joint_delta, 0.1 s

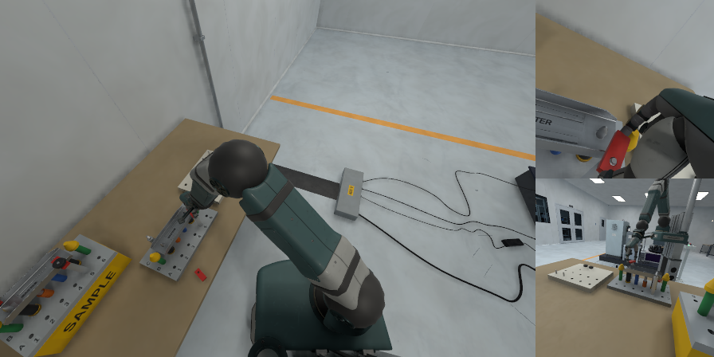R joints -54 47 105 -11 14, 392 499 146, -9 13 -99, 73 68 2, 33, tips 15 14 124, 15 78 126, 7 45 63. Torso joints 776. Base. Head 0 54. Camera 13 173 898, 59 0 -81, 0 -100 0

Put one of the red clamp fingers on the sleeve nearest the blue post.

R500508499493500485t500511499i500489499m500500500 B500500500
